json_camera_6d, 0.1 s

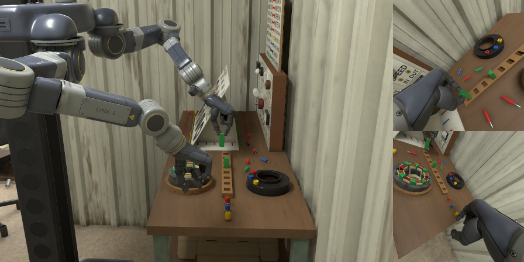R -10 140 1007, 1 94 33, 85 -18 49, 13, tips 15 27 124, 15 67 126, 6 43 74, -10 40 66, -21 39 60. L 94 4 1419, 2 94 34, -98 -6 20, 1, tips 15 -35 124, 16 -58 126, 7 -44 67, -10 -41 60, -21 -41 54. Base. Camera 583, -1 -94 -33
{"right": {"position": [-0.010, 0.140, 1.007], "rotation": [-0.526, -0.276, 0.804, 0.850, -0.184, 0.493], "gripper": 0.013, "thumb": [0.015, 0.027, 0.124], "index": [0.015, 0.067, 0.126], "middle": [0.006, 0.043, 0.074], "ring": [-0.010, 0.040, 0.066], "little": [-0.021, 0.039, 0.060]}, "left": {"position": [0.094, 0.004, 1.419], "rotation": [-0.210, 0.333, -0.919, -0.977, -0.056, 0.203], "gripper": 0.001, "thumb": [0.015, -0.035, 0.124], "index": [0.016, -0.058, 0.126], "middle": [0.007, -0.044, 0.067], "ring": [-0.010, -0.041, 0.060], "little": [-0.021, -0.041, 0.054]}, "base": [0.000, 0.000, 0.000]}

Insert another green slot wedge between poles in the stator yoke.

{"right": {"position": [-0.010, 0.140, 1.007], "rotation": [-0.526, -0.276, 0.805, 0.850, -0.184, 0.493], "gripper": 0.013, "thumb": [0.015, 0.027, 0.124], "index": [0.015, 0.067, 0.125], "middle": [0.006, 0.043, 0.073], "ring": [-0.010, 0.040, 0.066], "little": [-0.021, 0.039, 0.060]}, "left": {"position": [0.062, -0.003, 1.380], "rotation": [-0.541, 0.289, -0.790, -0.841, -0.172, 0.513], "gripper": 0.000, "thumb": [0.015, -0.042, 0.123], "index": [0.017, -0.050, 0.124], "middle": [0.007, -0.044, 0.066], "ring": [-0.010, -0.041, 0.060], "little": [-0.021, -0.041, 0.054]}, "base": [0.000, 0.000, 0.000]}
